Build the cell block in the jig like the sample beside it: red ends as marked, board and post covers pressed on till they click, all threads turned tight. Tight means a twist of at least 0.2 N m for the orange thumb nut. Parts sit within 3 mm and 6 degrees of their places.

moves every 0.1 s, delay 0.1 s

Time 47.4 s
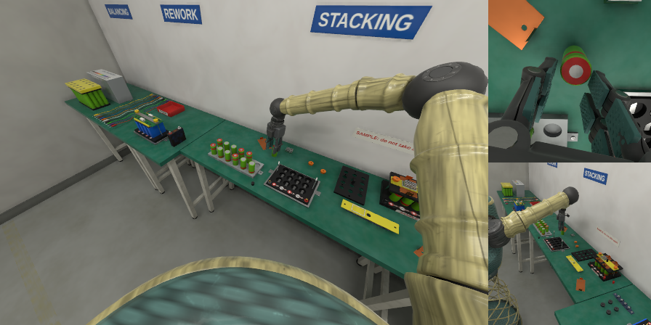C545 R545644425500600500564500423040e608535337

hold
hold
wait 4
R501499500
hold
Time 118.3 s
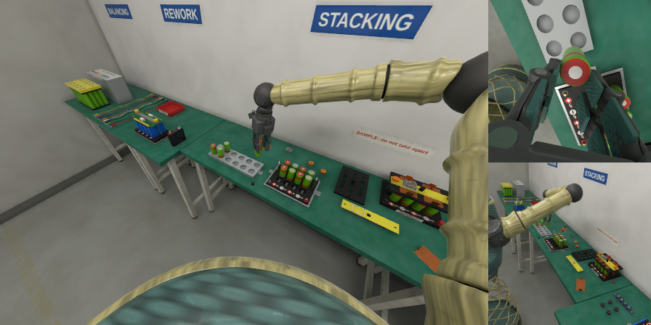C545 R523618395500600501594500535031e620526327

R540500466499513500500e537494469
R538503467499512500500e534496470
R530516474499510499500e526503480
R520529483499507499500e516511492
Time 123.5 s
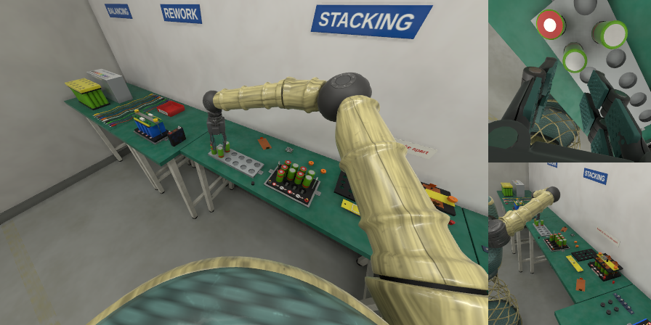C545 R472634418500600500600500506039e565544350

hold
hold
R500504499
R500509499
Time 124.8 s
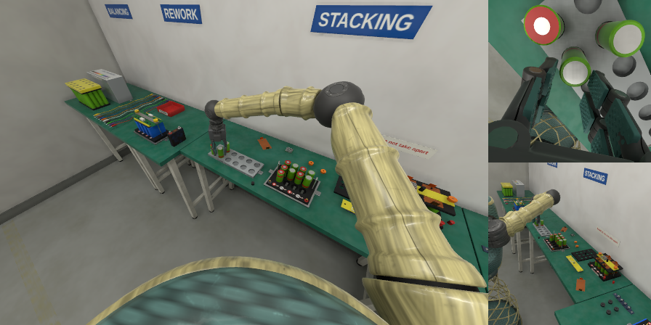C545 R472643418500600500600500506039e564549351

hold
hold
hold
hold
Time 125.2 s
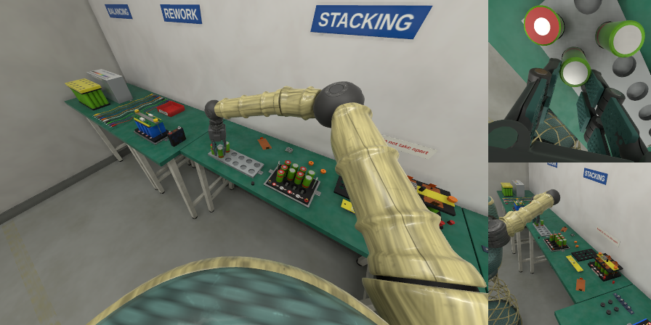C545 R472643418500600500600500506031e564549351

hold
R501493499
R503484497
R512475492
R524472486e527479493
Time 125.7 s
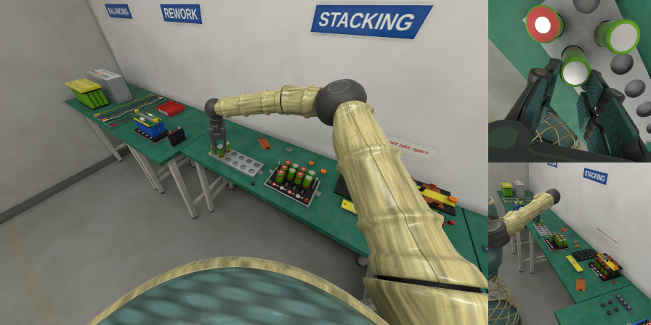C545 R472640418500600500600500507031e565546350

R535477480e540480490
R541485476e545481488
R543489474e546483486
R544490474e545484484
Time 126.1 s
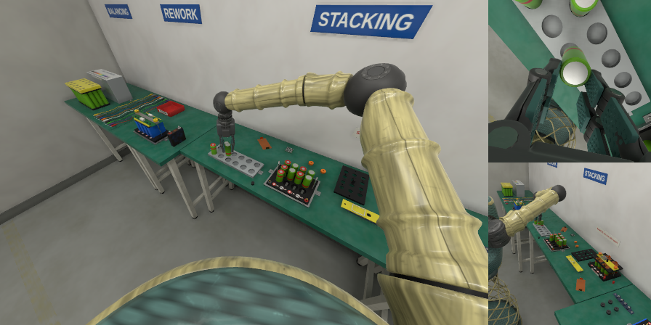C545 R484632411500600501600500506031e581537346

R544490474e544485482
R544489474e544486480
R544490474e544488478
R544490474e543489476
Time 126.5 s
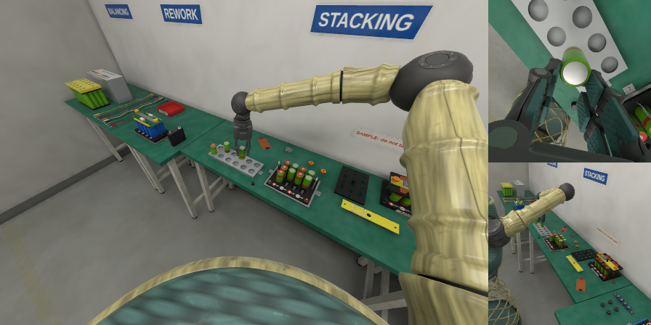C545 R505627398499600501600501507031e601530338

R544490474e542490475
R545489474e541490473
R544489474e541492471
R544490474e540494469
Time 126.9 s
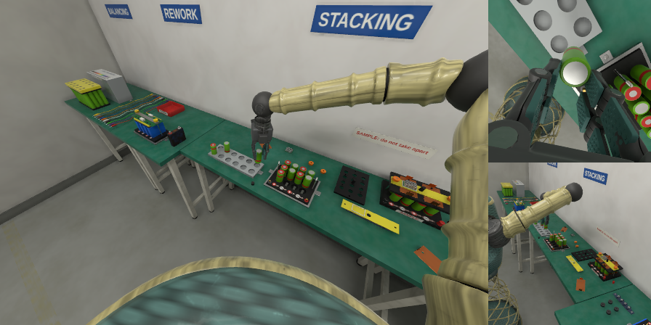C545 R524623387499600501600501507031e620525326

R544491474e540496468
R544490474e539497466
R542492475e536499466
R538498477e532503469
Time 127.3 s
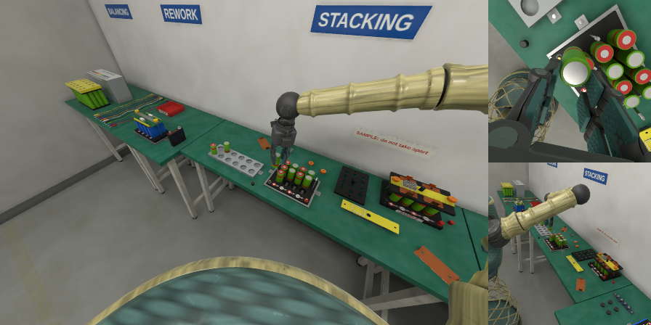C545 R543618375499600500600501507031e638523311

R528515484e522509482
R517530491e512514496
R507537496e503516506
R502535499e498515510
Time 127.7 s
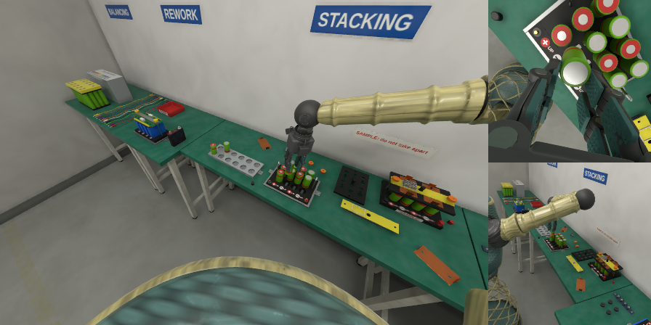C545 R554622368499600500600501507031e648527303

R500525500e498511508
R500515499e499508505
R499506500
hold
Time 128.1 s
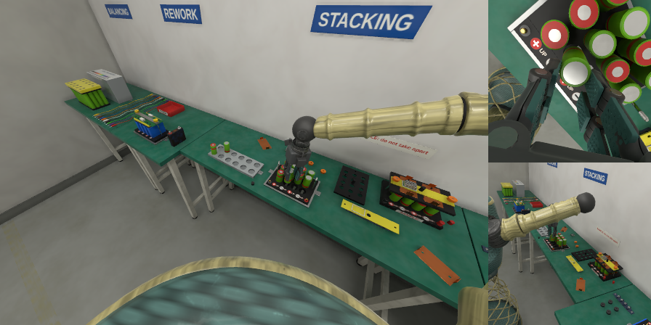C545 R556636367500600500600500507031e648532306

hold
hold
hold
R500504500500500499500
R500509500499500499500
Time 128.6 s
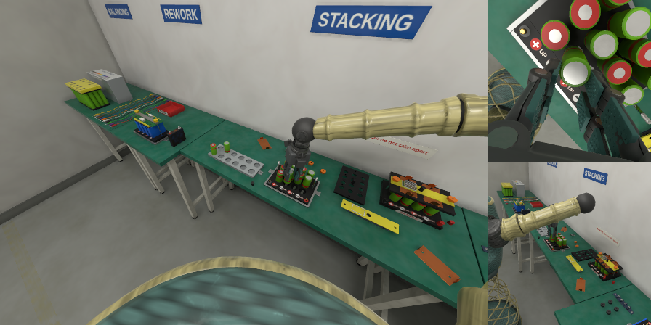C545 R556637367499600500600501506031e648532306

R500511500
R500511500
R500509500
R499507500e499506503
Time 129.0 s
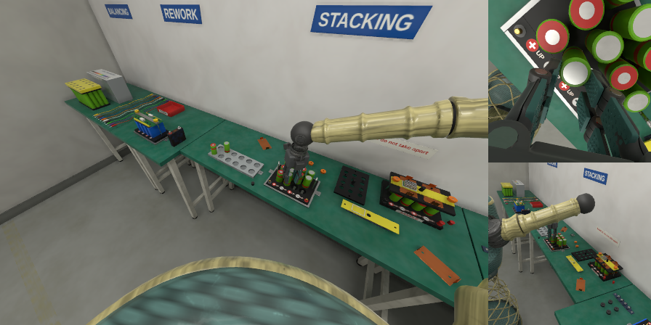C545 R556641367500600499600500506031e647534308

R499504500
hold
hold
R500500499500500499510
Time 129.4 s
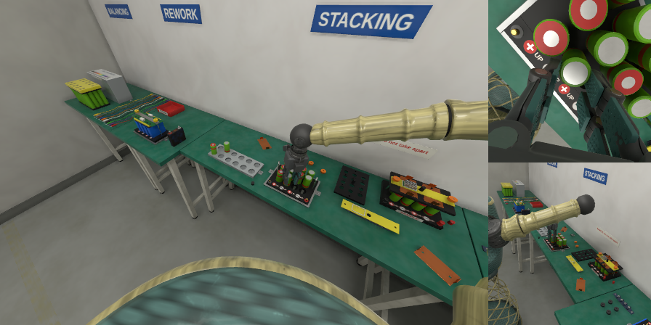C545 R556643367500600499600500507031e647535309

R500500499500500499508
hold
hold
R499498500
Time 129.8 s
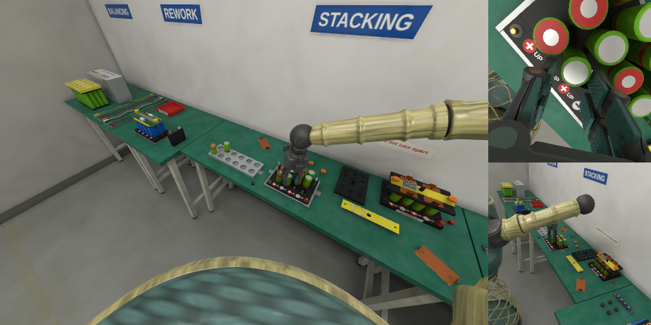C545 R556643367501600499600499506039e647535309

R499492500
R499484501
R497472502e501489494
R491465505e498487496
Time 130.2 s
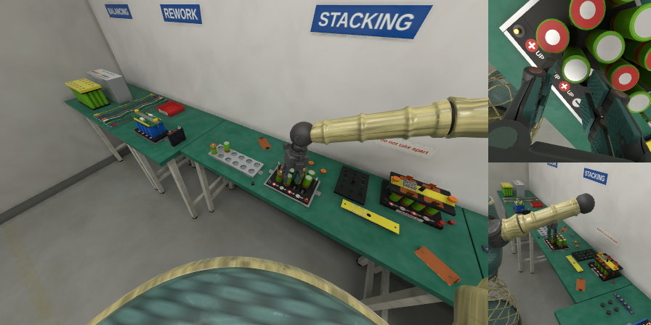C545 R555640367501600499600499506039e647533308

R478473512
R466485520
R458495525e465497530
R456500526500500501500e463503532
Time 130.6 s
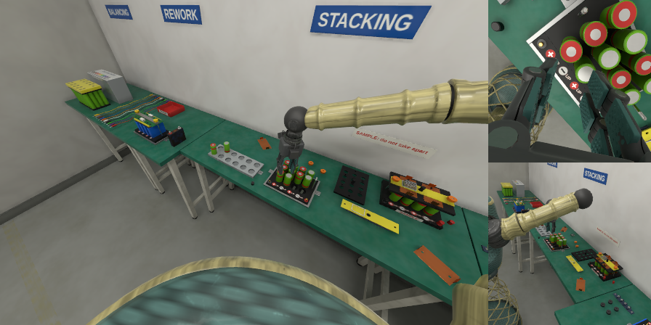C545 R549629371501600499600499506039e639527312

R456502526e461503531
R455502526e460502529
R455502526e459505528
R456501527e459507526
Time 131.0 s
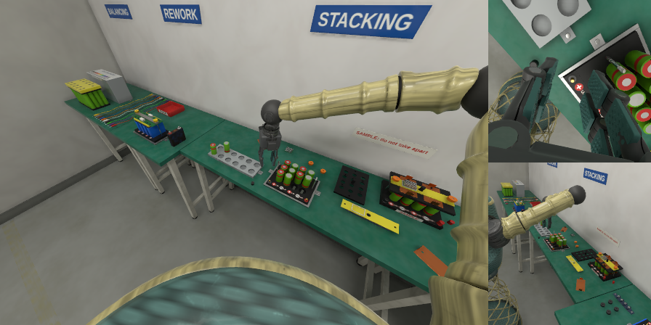C545 R528629385501600498600500506039e622528326

R456501526e460507523
R456502526e458508522
R455502526e457510521
R456501527e456510519
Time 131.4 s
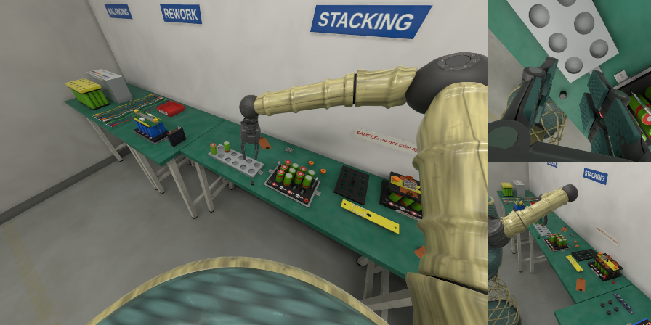C545 R511629395500600498600500506039e604532337

R456502527e456511517
R456502526e455512515
R456501526e455513513
R456501526e455514511
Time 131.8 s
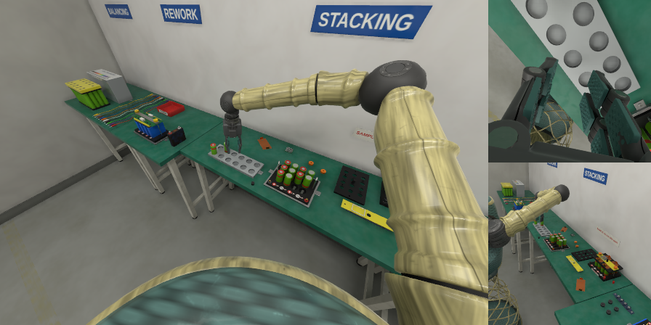C545 R489630408501600498600499506039e584537345

R456502527e453515509
R457503526e451518508
R463504523502500501500e457516506
R471506518e466515504
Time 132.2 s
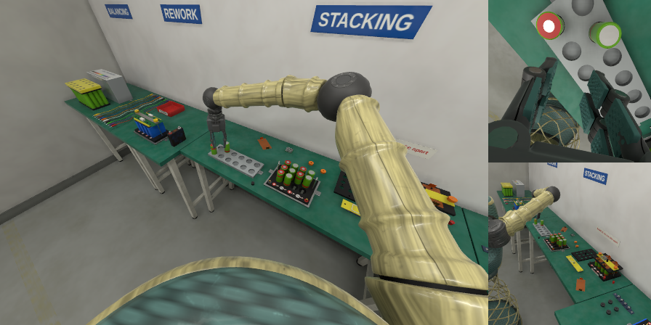C545 R472631419500600498600500506039e562544350

R483508511
R493510505
hold
hold
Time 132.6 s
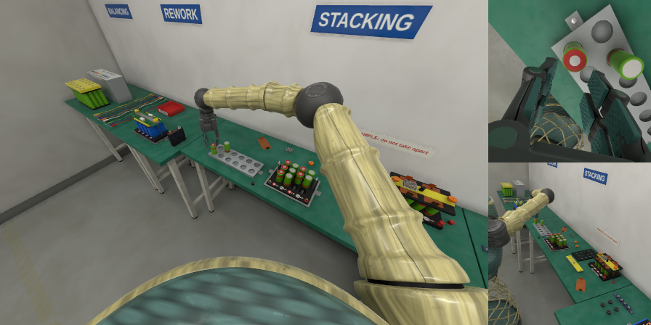C545 R461634426500600500600500506039e552549351

R501499500
hold
R500501500
R500505501
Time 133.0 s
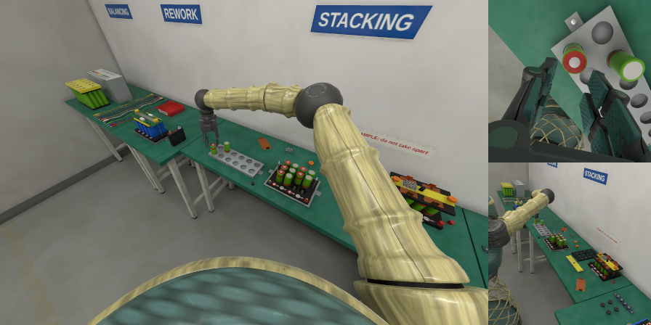C545 R461634426500600500600500506039e552549351

R500509501
R500515500
R500518500
R500515500
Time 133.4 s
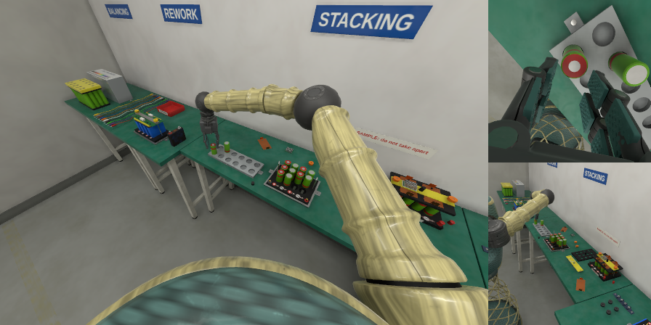C545 R461637426500600500600500506039e551551352

R500509500e499507502
R500504500e501505501
Re501501500
hold
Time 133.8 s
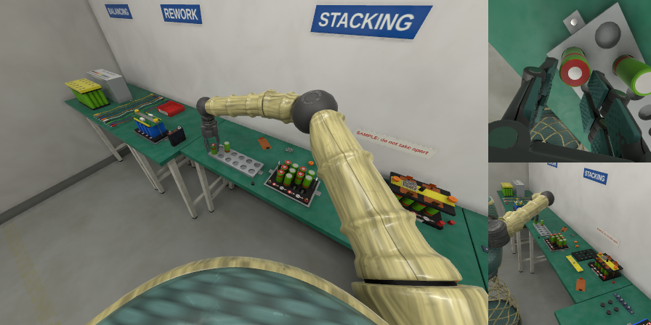C545 R461643426500600500600500506039e551554352

R500500499500500499483
hold
hold
hold
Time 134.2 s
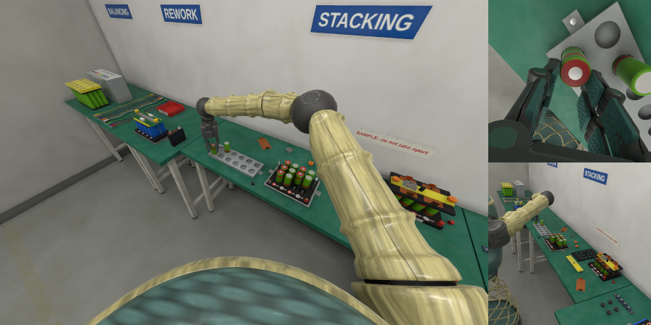C545 R461644426501600500600499506031e550554352

hold
hold
R500492499
R502483498
R512475493e519483497
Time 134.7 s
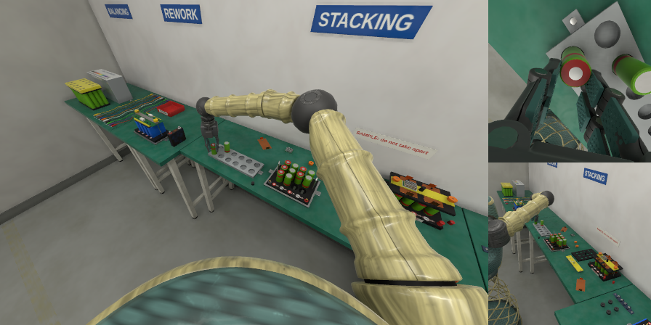C545 R461643426501600500600499506031e551553352

R523472486e533477495
R535478480e543476494
R541486475e550477491
R544490473e550479490
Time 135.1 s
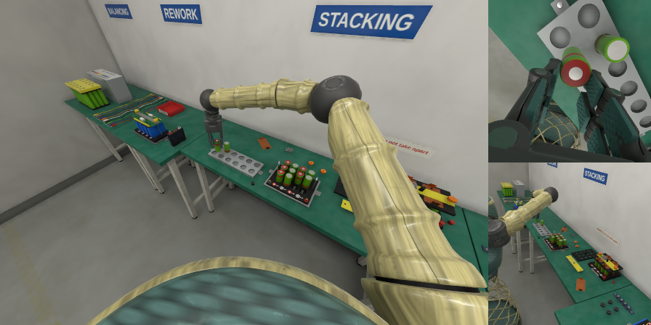C545 R470632420500600501600500506031e563544350

R545491473e550482488
R545491473e548483486
R544491473e548483483
R544491472e547486482
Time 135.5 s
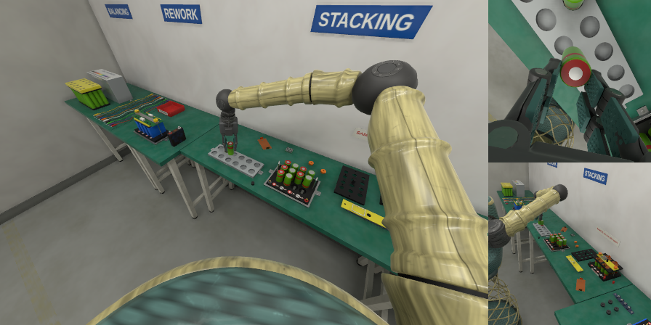C545 R489628408500600501600500506031e585535344

R545491473e546486480
R545491473e545487478
R544491473e544488476
R544492473e544490474
